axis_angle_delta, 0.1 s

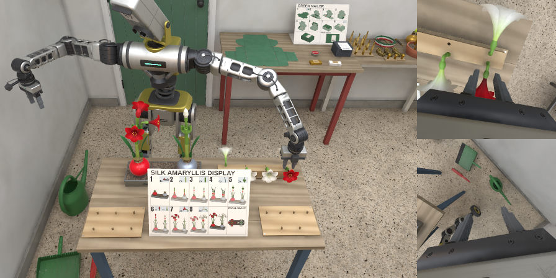R 191 -584 270, 0 0 -100, -45 -89 0, 64. L 270 672 101, -6 -1 -100, -15 99 0, 32. Base. Camera 1368 377 1254, -73 -7 -68, -12 99 3

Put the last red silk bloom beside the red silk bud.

right position: 0.0 0.0 0.0
left position: -0.1 0.0 -1.5; rotation: -0.27 -0.96 0.01 0.5
base: 0.0 0.0 0.0
